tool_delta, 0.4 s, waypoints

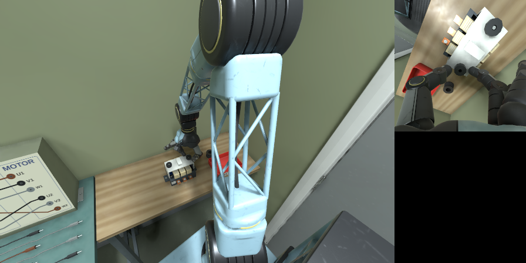R -45 673 576, -1 100 0, -84 -1 54, 38, tips 0 -32 175, 30 124 157, 0 30 178, -30 124 157. Camera 1647, 0 66 75, 100 0 0

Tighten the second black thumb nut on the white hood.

R500500499499500500494t500504500i500501499m500496500r500499501
